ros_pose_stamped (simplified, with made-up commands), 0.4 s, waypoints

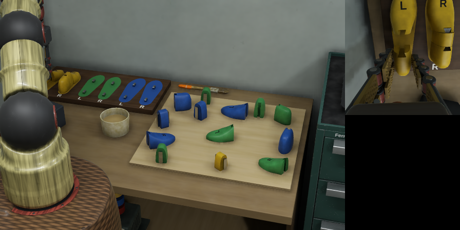R 746 371 862, 1 0 -100, -1 -100 0, 32. Base. Camera -886 -600 1822, 81 24 -53, 27 -96 -2
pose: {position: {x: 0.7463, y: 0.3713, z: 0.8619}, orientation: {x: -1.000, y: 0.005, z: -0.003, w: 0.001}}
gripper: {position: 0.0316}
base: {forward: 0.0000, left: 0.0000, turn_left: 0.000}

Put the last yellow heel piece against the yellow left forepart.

pose: {position: {x: 0.7461, y: 0.3695, z: 0.8620}, orientation: {x: -1.000, y: 0.005, z: -0.003, w: 0.000}}
gripper: {position: 0.0003}
base: {forward: 0.0000, left: 0.0002, turn_left: 0.000}
